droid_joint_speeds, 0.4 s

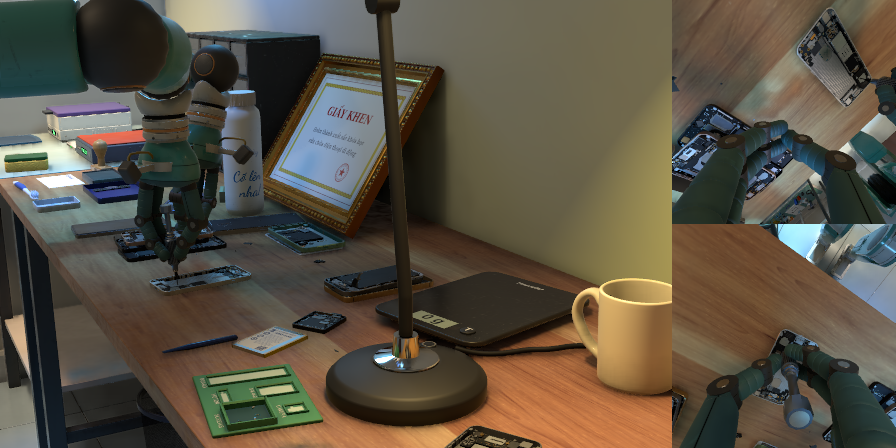R joints 111 52 -83 101 91 -80 -52, 503 -89 60, 0 0 -100, -56 83 0, 3, tips 0 -9 145, 12 9 146, -12 13 146. L joints 107 35 -73 60 -77 93 -90, 562 49 56, -29 -12 -95, -70 -65 29, 0, tips 0 6 145, 12 -4 146, -12 -3 146. Torso joints 382. Base. Camera 172 -1256 391, 43 87 -25, 90 -45 -2

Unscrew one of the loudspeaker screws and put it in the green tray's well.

[0.00, -0.02, 0.00, -0.03, 0.00, 0.00, -0.01, 1.00, 0.000, -0.005, 0.003, 0.000, 0.004, 0.001, 0.000, 0.005, 0.001, 0.00, 0.00, 0.00, 0.00, 0.00, 0.00, 0.00, 1.00, 0.000, 0.000, 0.000, 0.000, 0.000, 0.000, 0.000, 0.000, 0.000, 0.000, 0.000, 0.000, 0.000]
